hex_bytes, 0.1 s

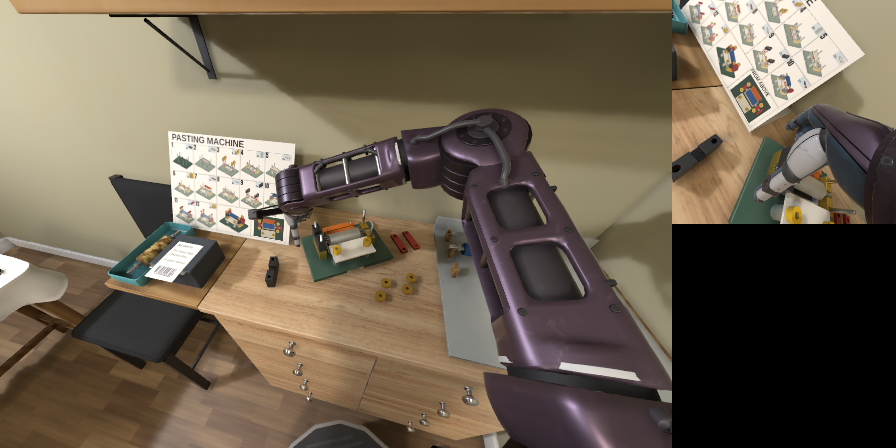R -101 390 404, -1 100 0, -20 0 98, 59, tips 13 -11 103, 13 85 105, 5 36 62, -8 34 56, -17 33 50. Base. Camera 527, 0 68 73, 100 0 0

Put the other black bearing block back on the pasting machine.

8F27928577FE8098AE44E800800800800800800800800800800800800800800800800800800
